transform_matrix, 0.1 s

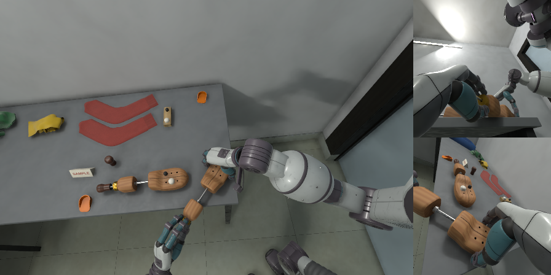R 509 -75 28, 0 0 -100, 97 26 0, 77, tips 22 7 153, 30 105 155, 6 104 155. L 449 153 28, 26 -97 1, -26 -8 -96, 26, tips 21 -33 153, 34 -80 154, 9 -80 154. Base. Camera 282 110 813, 41 -27 -87, -67 -74 -8
right matrix: -0.255 0.967 0.003 0.509 0.967 0.255 -0.002 -0.075 -0.002 0.002 -1.000 0.028; gripper: 0.077; thumb: 0.022 0.007 0.153; index: 0.030 0.105 0.155; middle: 0.006 0.104 0.155
left matrix: -0.930 -0.258 0.261 0.449 -0.250 -0.076 -0.965 0.153 0.269 -0.963 0.006 0.028; gripper: 0.026; thumb: 0.021 -0.033 0.153; index: 0.034 -0.080 0.154; middle: 0.009 -0.080 0.154
base: 0.000 0.000 0.000

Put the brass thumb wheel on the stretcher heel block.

right matrix: -0.256 0.967 0.002 0.509 0.967 0.256 -0.001 -0.076 -0.001 0.002 -1.000 0.027; gripper: 0.062; thumb: 0.023 0.038 0.151; index: 0.030 0.086 0.153; middle: 0.006 0.091 0.153
left matrix: -0.968 0.064 0.244 0.449 -0.244 0.001 -0.970 0.153 -0.062 -0.998 0.015 0.029; gripper: 0.011; thumb: 0.023 -0.052 0.148; index: 0.033 -0.072 0.152; middle: 0.008 -0.070 0.150
